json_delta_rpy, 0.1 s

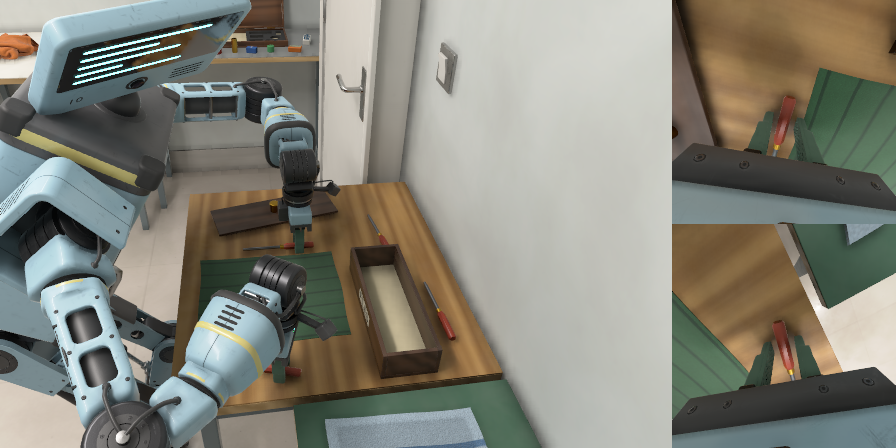R 391 -318 14, 0 0 -100, -28 -96 0, 30. L 456 41 15, 0 0 -100, 2 -100 0, 30. Base. Camera 367 -944 787, 14 80 -59, 99 -15 3

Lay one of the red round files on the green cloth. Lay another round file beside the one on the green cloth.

{"right": {"position": {"x": -0.1, "y": 0.2, "z": -0.4}, "grip": 0.00}, "left": {"grip": 0.00}}
